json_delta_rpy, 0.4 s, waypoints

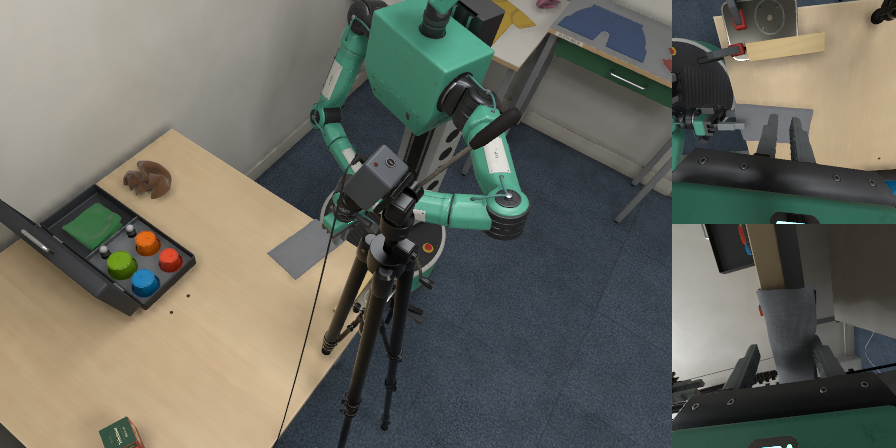R 447 138 -10, 98 18 -9, -9 -1 -100, 64. L 545 281 221, 0 -1 -100, 100 6 0, 16. Base. Camera 1129 855 1418, -41 -42 -81, -81 58 11

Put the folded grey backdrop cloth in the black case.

{"right": {"position": {"x": -10.1, "y": -1.8, "z": 4.0}, "rotation": {"roll": 0.3, "pitch": -0.6, "yaw": 0.0}, "grip": 0.54}, "left": {"position": {"x": -0.1, "y": 0.0, "z": 0.0}}, "base": {"forward": -0.1, "left": 0.2, "turn_left": 0.0}}
